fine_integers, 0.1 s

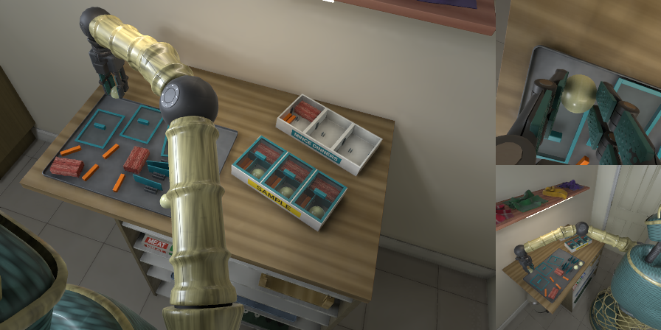R 872 263 91, -1 1 -100, -10 -99 -1, 35. Base. Camera 43 -258 954, 58 5 -82, 16 -99 5
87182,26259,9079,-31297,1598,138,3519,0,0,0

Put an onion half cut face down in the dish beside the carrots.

87461,21152,10851,-31262,95,427,3321,-6,0,0
